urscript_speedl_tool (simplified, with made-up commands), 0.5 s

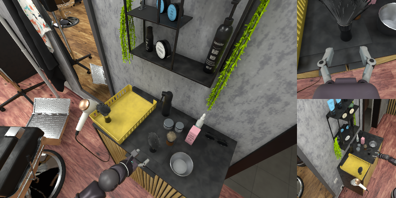R -23 703 231, 61 49 62, 71 0 -71, 53. Camera 775, 1 77 64, 100 -1 0

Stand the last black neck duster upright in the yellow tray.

speedl(in_tool([0.036, -0.005, 0.076, 0.00, -0.04, 0.00]), a=5)
rq_move(62)
